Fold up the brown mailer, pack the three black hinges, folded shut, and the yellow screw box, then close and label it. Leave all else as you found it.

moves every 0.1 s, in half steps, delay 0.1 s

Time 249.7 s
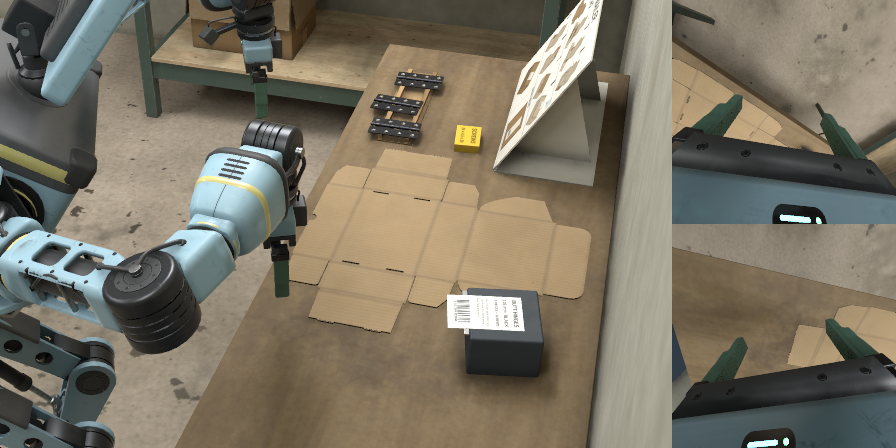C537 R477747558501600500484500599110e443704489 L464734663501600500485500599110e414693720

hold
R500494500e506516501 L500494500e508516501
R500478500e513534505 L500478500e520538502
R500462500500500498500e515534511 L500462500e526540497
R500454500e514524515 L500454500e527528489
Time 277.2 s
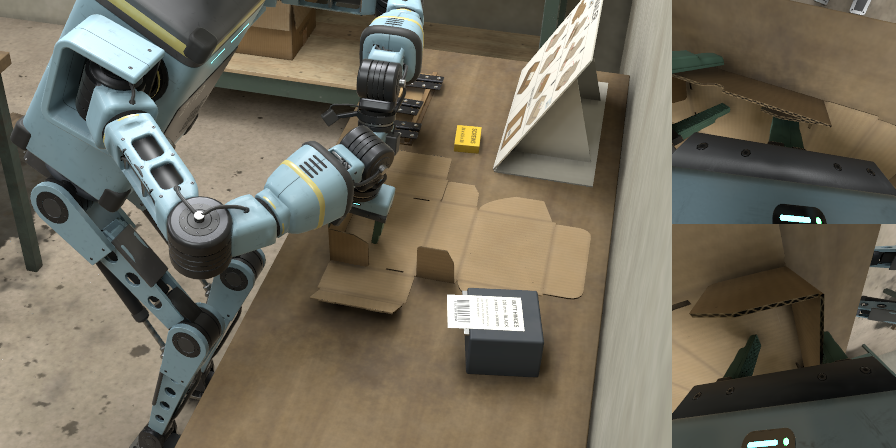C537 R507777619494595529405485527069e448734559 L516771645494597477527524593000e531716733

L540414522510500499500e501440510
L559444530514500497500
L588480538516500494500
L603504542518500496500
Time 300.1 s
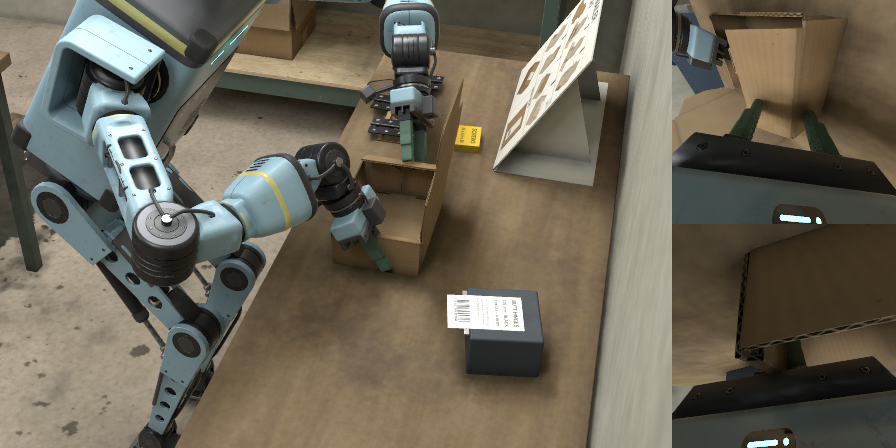C537 R522776595552584485527500596009e436731552 L535759648502566425541568560059e528723766

L503514486538484476495
L505516487547478469500
L503518490547474467492e514450402
L504524496545474467500
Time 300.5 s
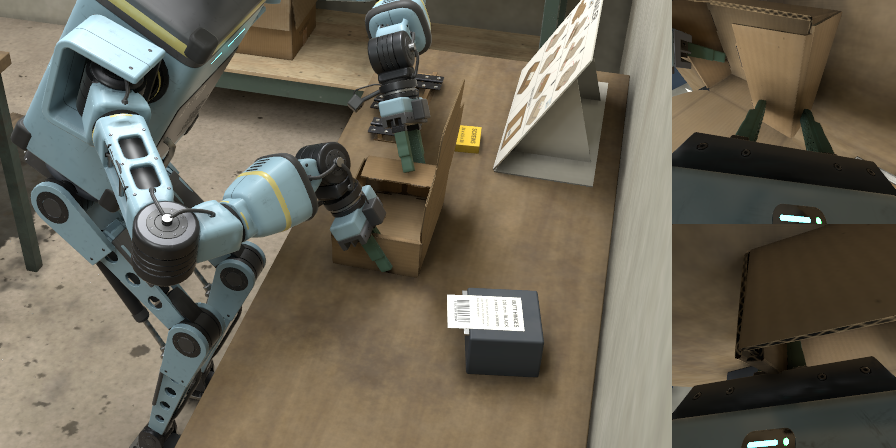C537 R522776595552584484528500596009e437731552 L536762646529582451541536584043e532714749

L502528496541476470488
L504534500533478473500
L502542500524482478490
L507544505515488488490
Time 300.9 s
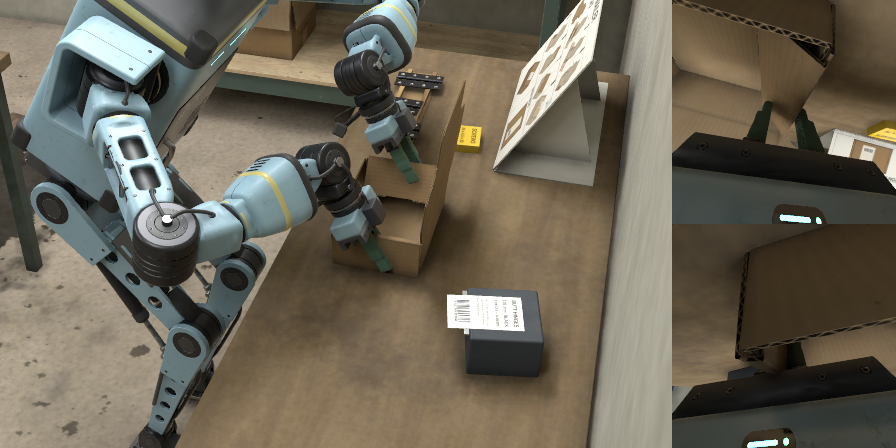C537 R522776595552584484528500596009e437731552 L536766647552583478531506595028e531709734

L511540507508494497484
L511536507
L508538503500500502490
L508536499502498502493
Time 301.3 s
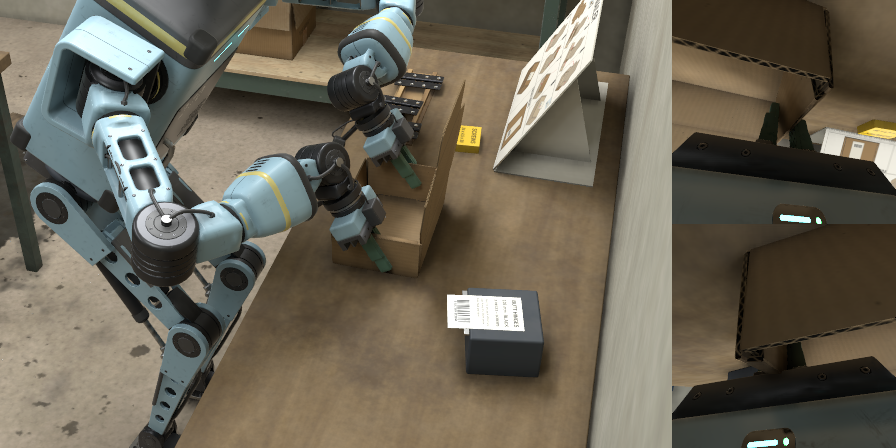C537 R522776595552584484528500596009e437731552 L537770649556581484527501596013e531712729

L506530497502498504493
L504526496502500502494
L504526496502500502497
L504528496e497506492
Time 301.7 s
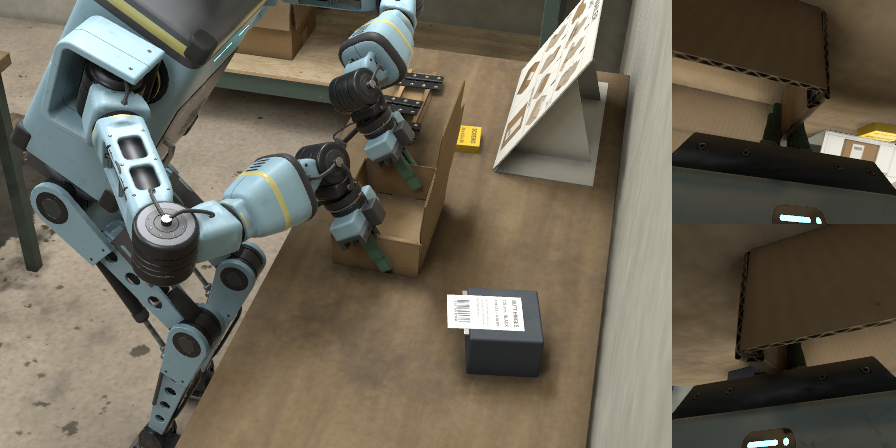C537 R522776595552584484528500596009e437731552 L538771649556581484527500596009e531712730

L504534496
L504540496
L502548496502498504509
L502550496
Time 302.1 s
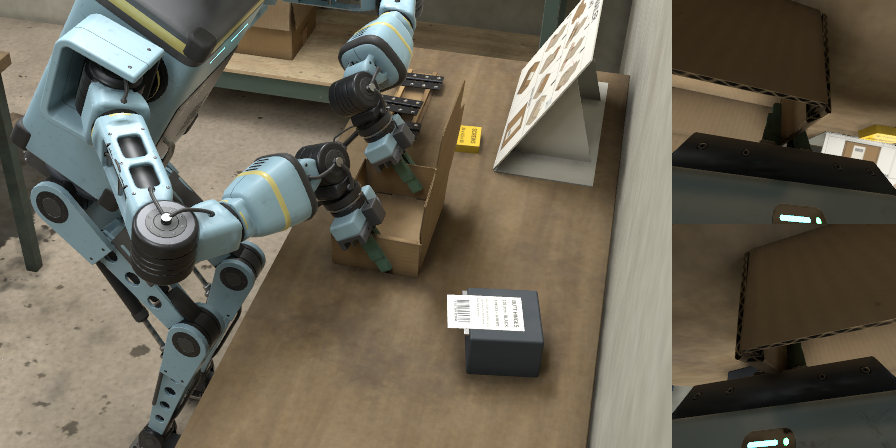C537 R522776595552584484528500596009e436731552 L538775649555582484527500596011e530713729

L504542496
L506540495
hold
L506538495
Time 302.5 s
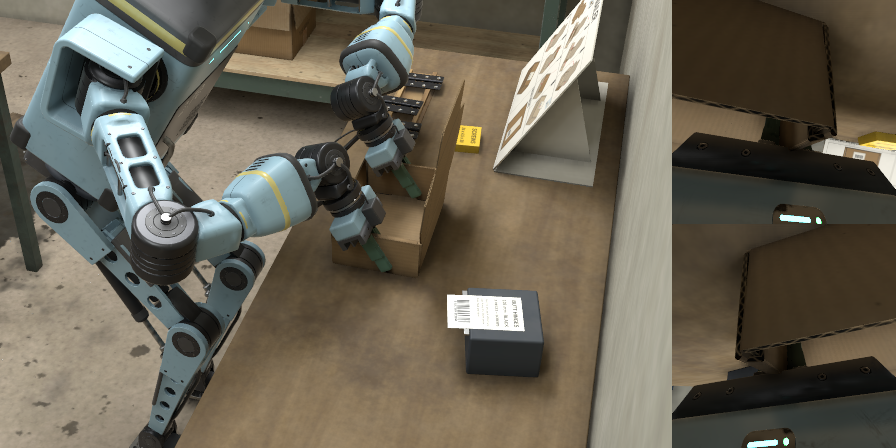C537 R522776595552584484528500596009e436731552 L537776649554583485527500596011e530714729

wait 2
L506542495
L506546495
hold
L506546495
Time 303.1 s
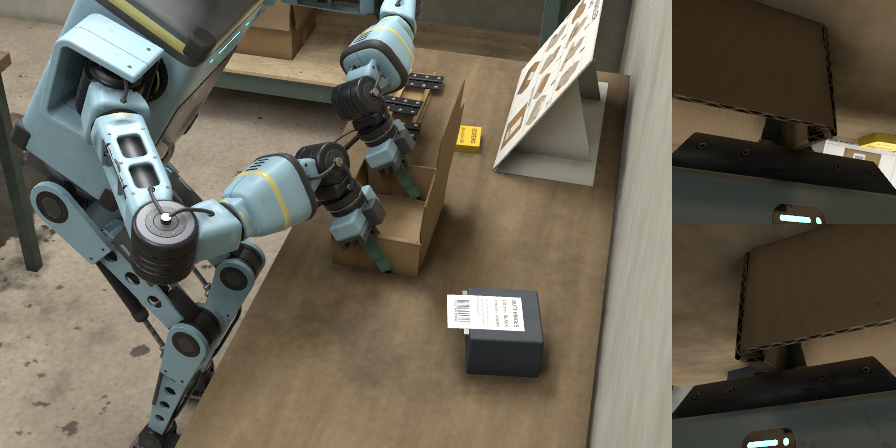C537 R522776595552584484528500596009e436731552 L537776649553583485527500596011e530714729

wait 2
L508524497499500494490
L508506497e500496496
L508502497
L506502497499500492508
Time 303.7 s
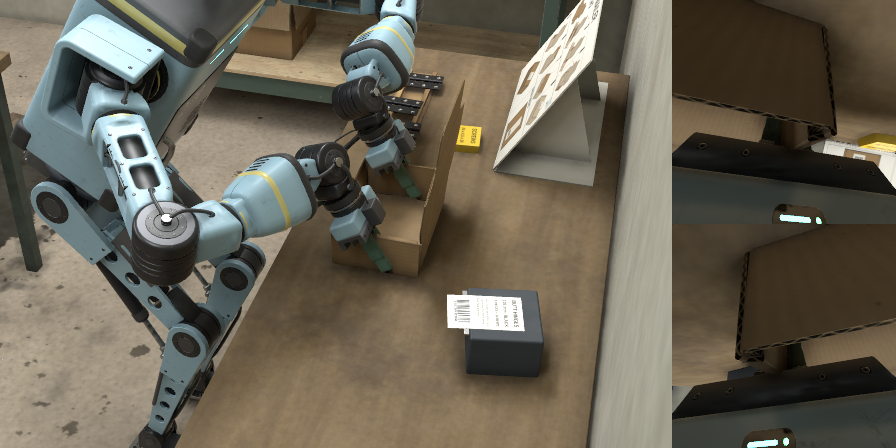C537 R522776595552584484528500596009e436731552 L537776649553584485527500596010e530714730

hold
hold
L504508498
L504510498
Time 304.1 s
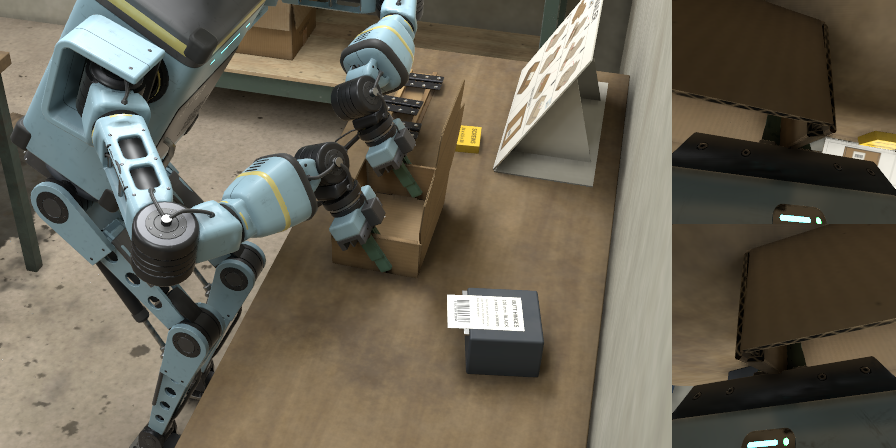C537 R522776595552584484529500596009e436731552 L538775649554583485527500596010e530713730

L504518498
L504530498
L502544498
L502554500
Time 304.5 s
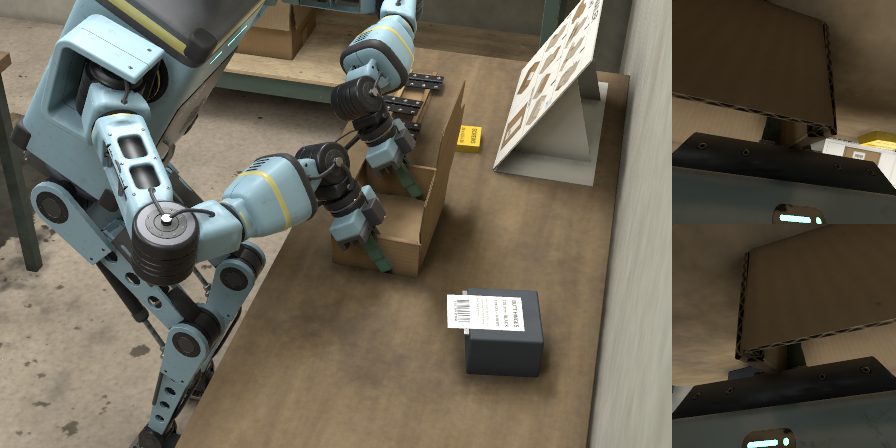C537 R522776595552584484529500596009e436731552 L538776649554583484527501596010e530714730

L504556500
hold
hold
hold
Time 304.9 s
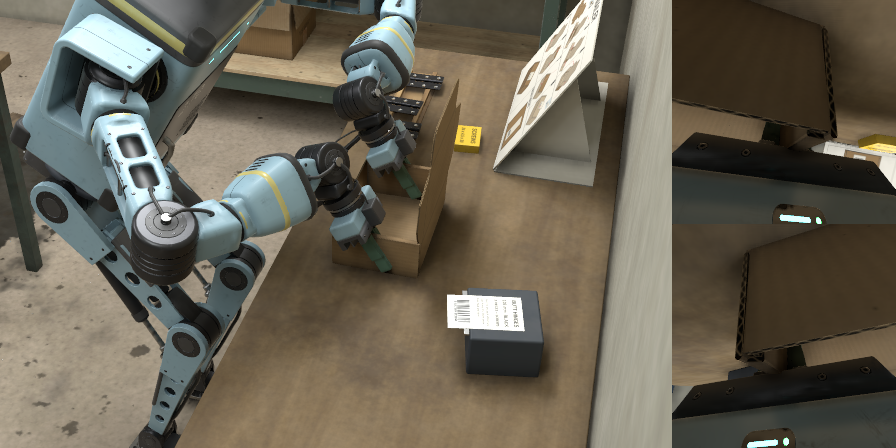C537 R522776595552584484529500596009e437731552 L537776649552584485527501596010e530715730

hold
hold
R504510500500500496519 L506528497499500494518
R504504498500500498500 L506508497500500498500e500498498
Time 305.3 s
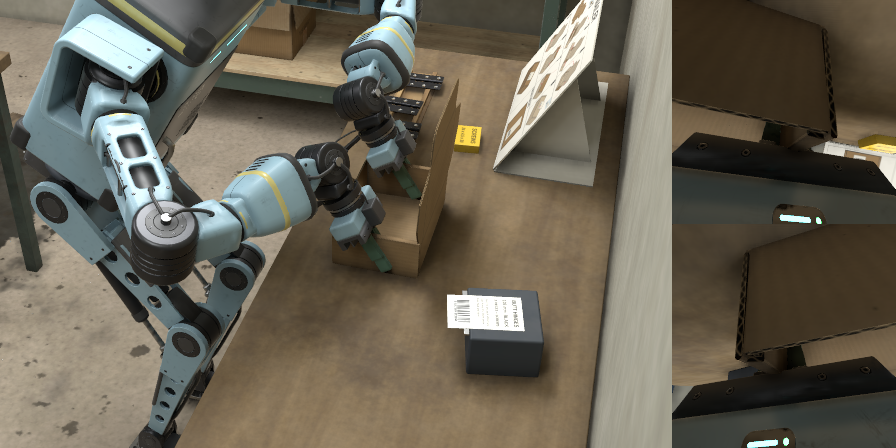C537 R522776595552584484529500596009e437731552 L537776649552584485527501596011e530715730

R504502498500500498500 L508502497e500496498
R500498498 L506496499e500494498
R484472502 L484466506e500480500
R467440507 L463430512498500498526e500460504
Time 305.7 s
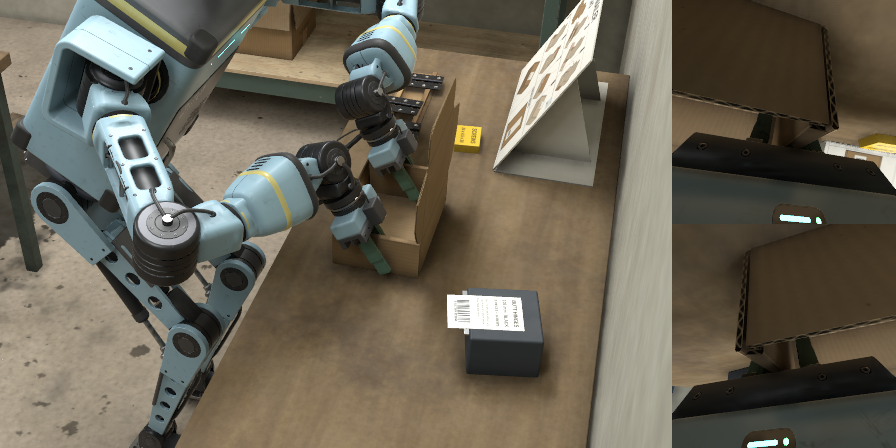C537 R522776595551584485529500596028e437731552 L538776649551585485527501596028e530714730

R457420512 L452410519e501450512
R455420512500500502507 L455416533498500502500e500454520
R451428515503502510500 L471446569495498507500e504472566
R444434520504502518500 L487476608491496513500e506492620
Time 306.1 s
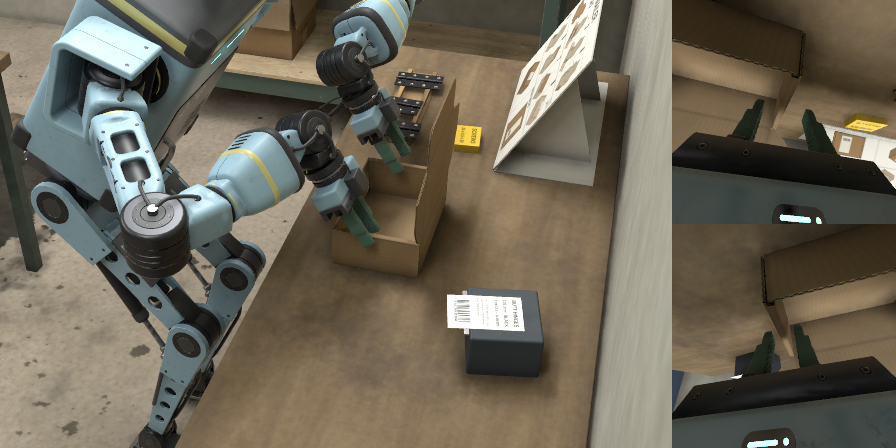C537 R512759598551585485529500596035e434722549 L528757655551584483527503596054e531703738

R438438524507504527500 L496492627490496517500e497506651
R432442527510506535500 L501498631490496517500e480512661
R428442527512504537500 L507500628490496517500e461514671
R432446525512504535500e512446503 L514500625488496519500e437514671
